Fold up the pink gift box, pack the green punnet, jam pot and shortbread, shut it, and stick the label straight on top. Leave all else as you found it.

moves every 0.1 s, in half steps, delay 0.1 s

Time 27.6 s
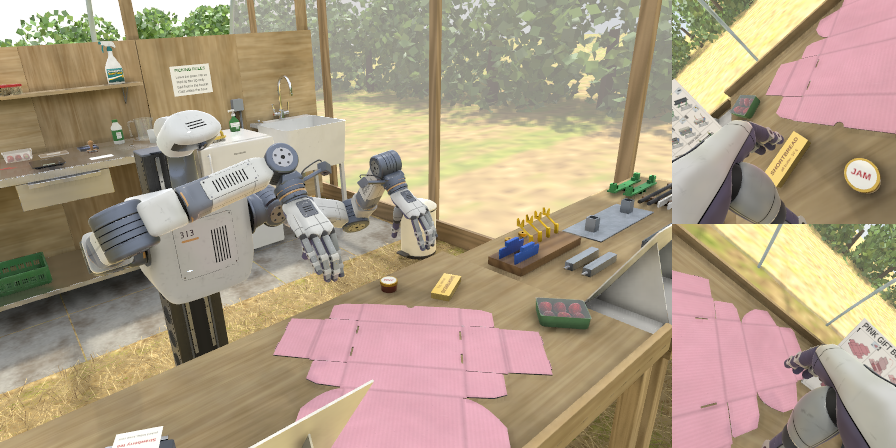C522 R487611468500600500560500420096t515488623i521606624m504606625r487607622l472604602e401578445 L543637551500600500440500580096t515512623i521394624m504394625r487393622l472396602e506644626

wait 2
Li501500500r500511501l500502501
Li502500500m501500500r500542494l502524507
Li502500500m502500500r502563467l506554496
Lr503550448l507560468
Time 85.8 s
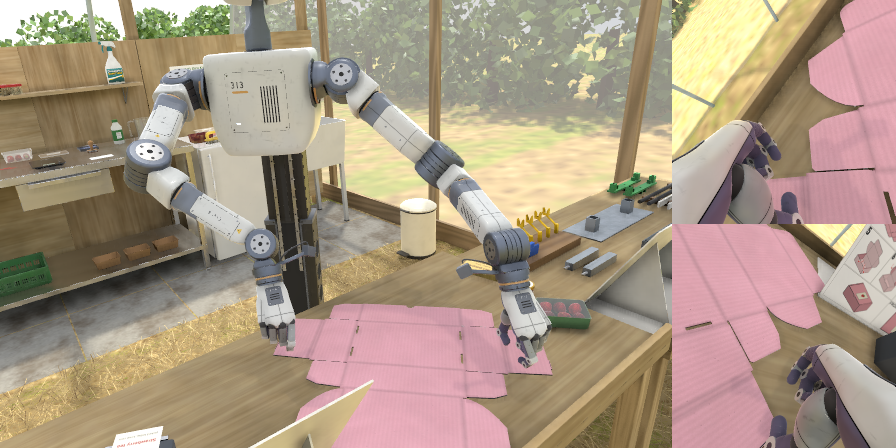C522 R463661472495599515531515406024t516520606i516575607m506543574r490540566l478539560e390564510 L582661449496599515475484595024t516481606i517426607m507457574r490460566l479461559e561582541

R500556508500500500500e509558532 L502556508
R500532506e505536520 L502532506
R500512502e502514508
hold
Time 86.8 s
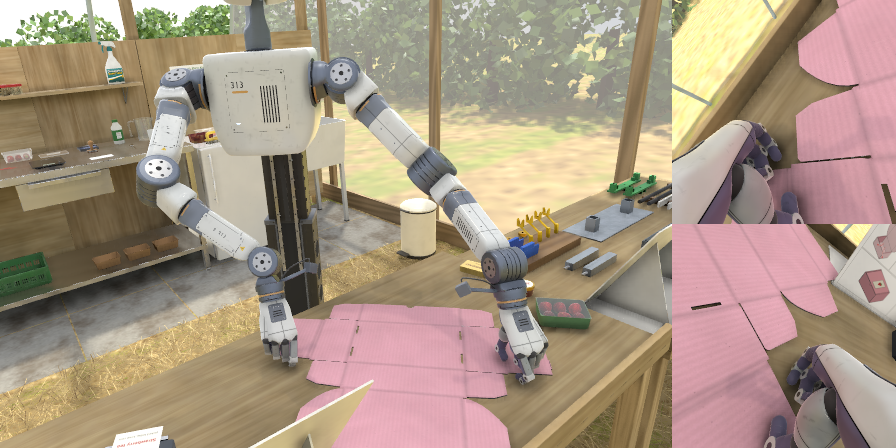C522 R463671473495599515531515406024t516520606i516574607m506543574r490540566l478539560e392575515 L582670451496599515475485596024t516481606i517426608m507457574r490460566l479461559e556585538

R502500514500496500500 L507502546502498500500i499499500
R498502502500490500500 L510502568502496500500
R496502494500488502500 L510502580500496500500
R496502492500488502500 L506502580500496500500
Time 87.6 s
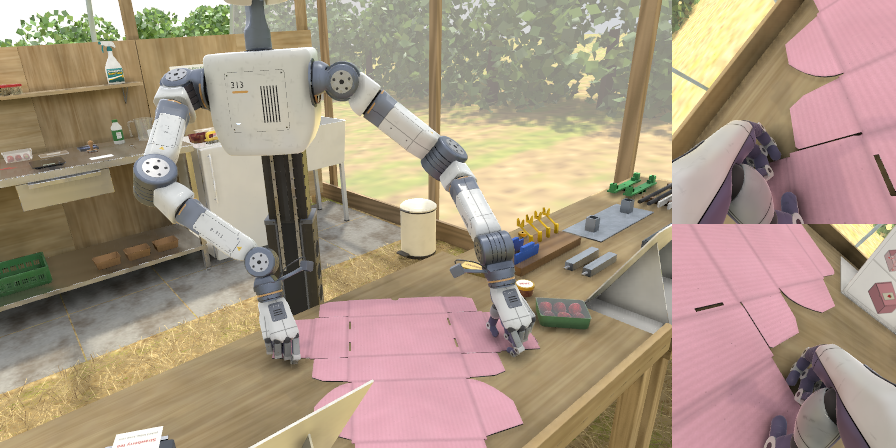C522 R463671474494599514541515410023t516520606i517573607m506543574r490540566l478539560e390574515 L584670475495599515470485594025t516481606i516425607m507457574r490460566l479461559e569583564

R498500492500488500500i499503500 L492502578500496500500
R500500492500488500500 L490502578500496500500i500502501
R500502490500488500500 L488502580500494502500
R500502492500490500500 L488502574502494502500
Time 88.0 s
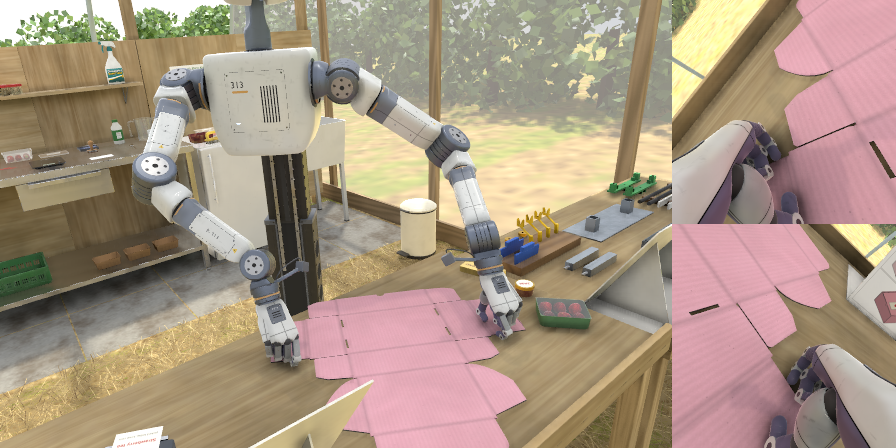C522 R462670472492599513549515414024t516520606i516575607m506543574r490540566l478539560e390573514 L583670490495599514467485593025t516481606i516425608m507457574r490460566l479461559e574578578

R498500494500492500500 L491502548
Ri499501501 L496502518
Ri500500501 L498502502500500500500
L500502500
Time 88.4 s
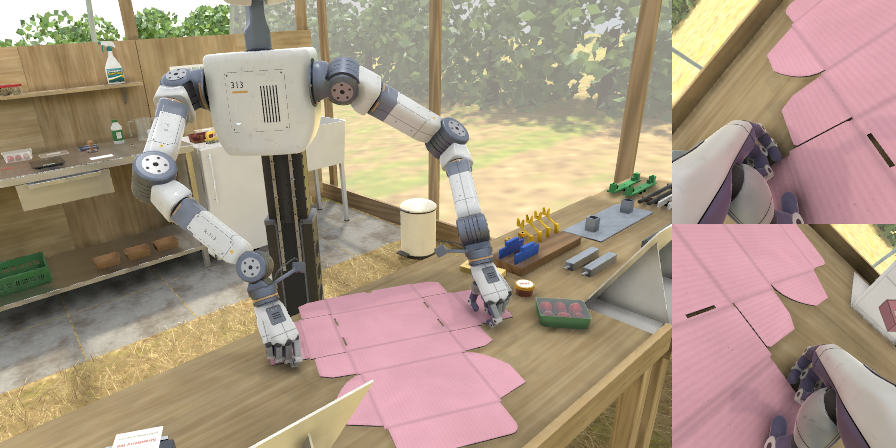C522 R462670471492599513554515417024t516520606i516575607m506543574r490540566l478539560e390572514 L581670500494599514465484592024t516481606i516426608m507457574r490460566l479461559e575576586

Li500499499
R500502498500498500500 L496502516
R502502494500490500500i500499500 L487502544502496500500
R502502492500484502500 L480502569
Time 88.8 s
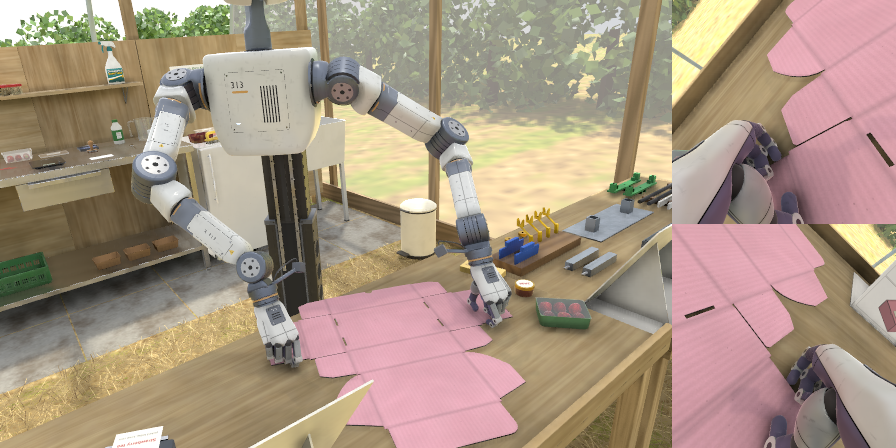C522 R462670471492599513554515417024t516520606i516574608m506543574r490540566l478539560e390572514 L581670501494599514465485592024t516481606i516426607m507457574r490460566l479461559e575576587

R502502490500482502500i500501500e506504502 L476502579500494500500
R502500492502484500500e502506504 L474502579500494500500
R498500496502486500500i499502501 L470502577500494500500
R494500500500486500500 L466500573500496500500
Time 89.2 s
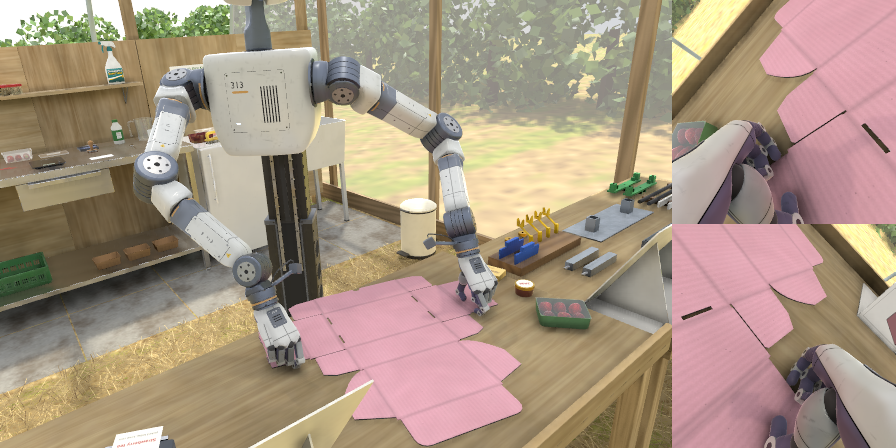C522 R462671469490599512563516424023t516520606i517573607m506543574r490540566l478539560e391572514 L576671515494599514461485591025t516481606i516425607m507457574r490460566l479461559e573574601

R490502504500488500500i500501500 L462500571500496500500i499501501e474494567
R486502510500490500500 L460502571502494500500
R486502514500492500500 L458502569
R485502518500492500500 L456502569500496500500
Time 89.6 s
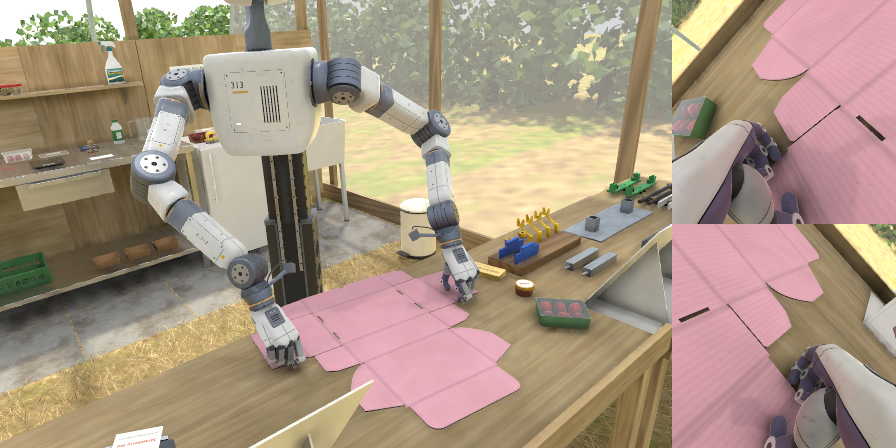C522 R461670470489599511569516430024t516520606i516575607m506543574r490540566l478539560e389571513 L569670530494599514458485590024t516481606i516426608m507457574r490460566l479461559e567573614

R481502525i500499501 L454502567500496500500i500501500
R477502531 L452502565
R477502533 L450502565
R483502524 L461502551
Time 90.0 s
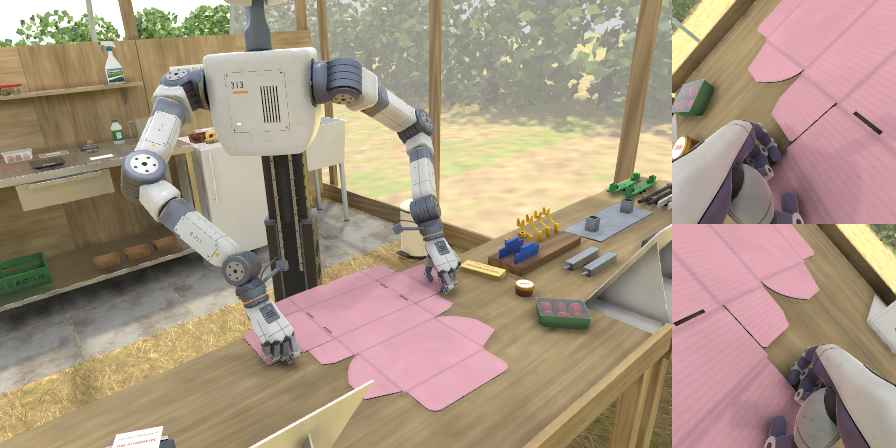C522 R457670474489599510572515432024t516520606i516575608m506543574r490540566l478539560e383571514 L560670543494599514456485588024t516481606i516426608m507457574r490460566l479461559e557573627

R490502514 L479502527
Ri500499500
hold
hold
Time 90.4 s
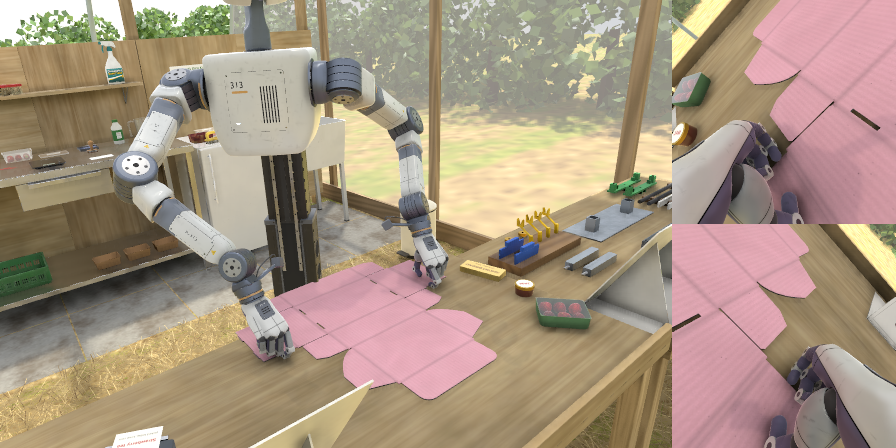C522 R454670478489599510572515432024t516520606i516574608m506543574r490540566l478539560e380571515 L554670550494599514456485588024t516481606i516427608m507457574r490460566l479461559e552572633

R506482496496488496500e498480490 L514480502496514500500t499505502i498492503
R510462490494474492500e492464482 L526462503490528498500t499510511i497480517
R514452486492470490500i500501500e486462484 L530454503488532496500t500517517i499470516e522446515
R514458490494472490500e486474490 L526462503488530496500t498526513i501479509e473482535
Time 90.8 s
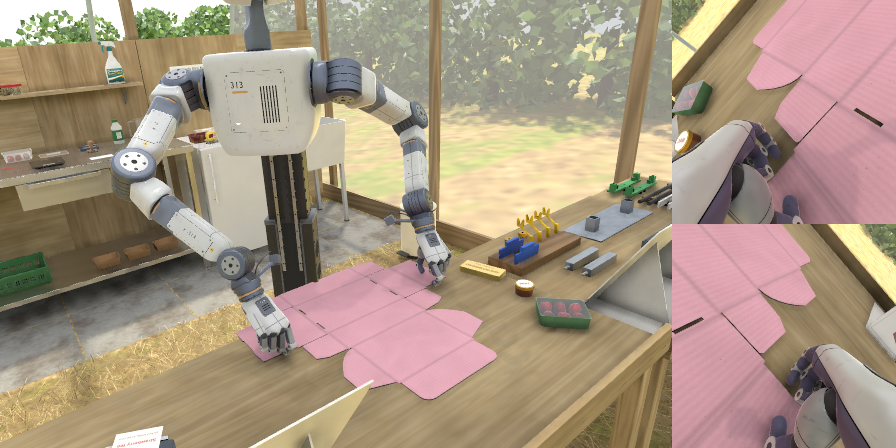C522 R455667476491599507577512438024t516520606i516573608m506543574r490540566l478539560e379568513 L557667550495599511464488592033t516485610i514417615m507457574r490460566l479461559e557566633

R510466492494478492500e490482494 L520468501490522496500t501521506e455502537
R504482496498486494500e494490496 L512480502494512498500t501511500i501498499e471504521
Re498498500 Lt500504499
R500502498500500500500
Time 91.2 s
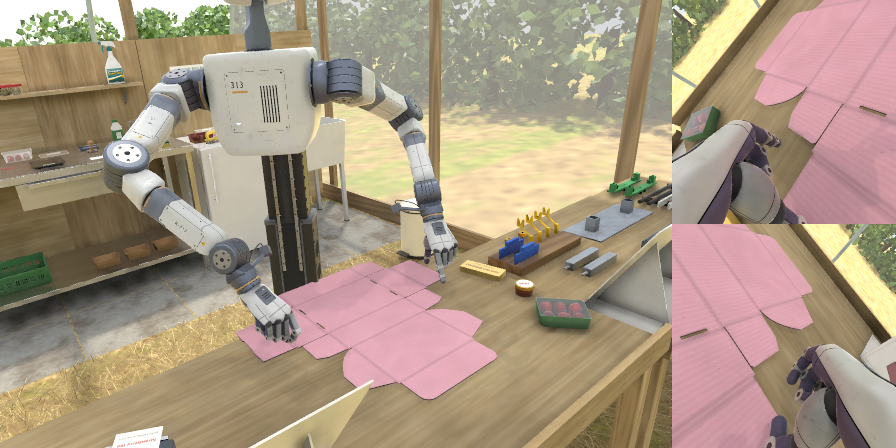C522 R458660475495600502587505450024t516520606i516574608m506543574r490540566l478539560e377564511 L561660550499600505478495598070t516511623i515396624m507457574r490460566l479461559e551564639

L502502500
hold
hold
hold
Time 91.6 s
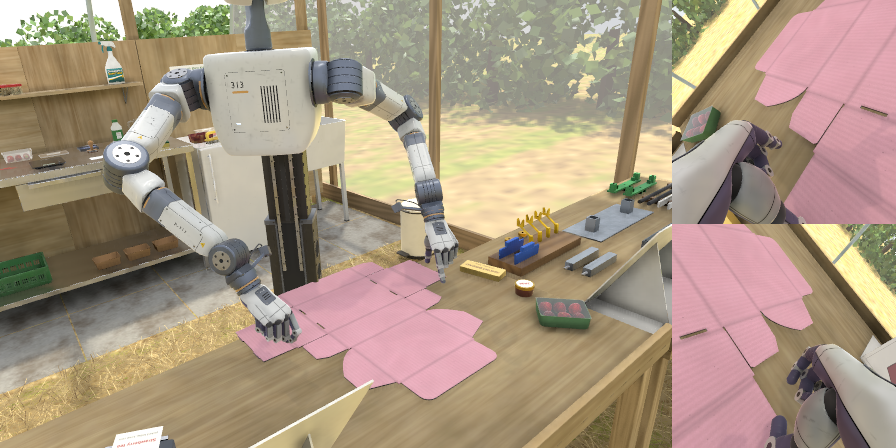C522 R458661474495600502587505450024t516520606i516574608m506543574r490540566l478539560e376564512 L561660550498600505479494598070t515512623i515399625m507457574r490460566l479461559e551564639

hold
R498500500 L500502498 B500500501
R496500500 L498502496500502500500 B500500502
R494500500500502500500 L496500494 B500500504
